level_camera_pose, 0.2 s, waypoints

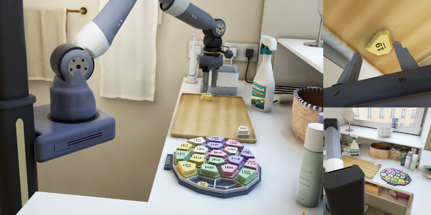R 201 352 1462, 1 100 0, -56 1 -83, 60. Base. Camera 414, 1 29 96, 100 -4 0
R550588615501600500444501417060 B500500500

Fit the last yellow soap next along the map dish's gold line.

hold
